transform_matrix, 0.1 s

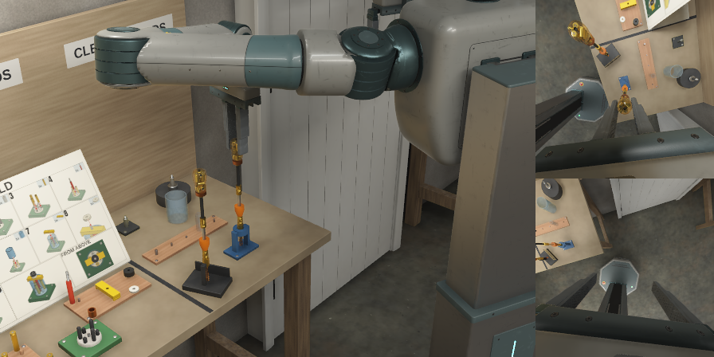R 362 -28 456, 0 0 -100, 0 -100 0, 128. L 398 373 295, 0 0 -100, 95 30 0, 30. Base. Camera -1003 885 1032, 81 -34 -48, -40 -92 -2
right matrix: 1.000 0.000 -0.002 0.362 0.000 -1.000 -0.002 -0.028 -0.002 0.002 -1.000 0.456; gripper: 0.128
left matrix: -0.305 0.952 -0.004 0.398 0.952 0.305 -0.003 0.373 -0.001 -0.005 -1.000 0.295; gripper: 0.030
base: 0.000 0.000 0.000

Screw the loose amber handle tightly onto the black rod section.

left matrix: -0.039 0.999 0.003 0.397 0.999 0.039 -0.001 0.374 -0.001 0.003 -1.000 0.295; gripper: 0.027
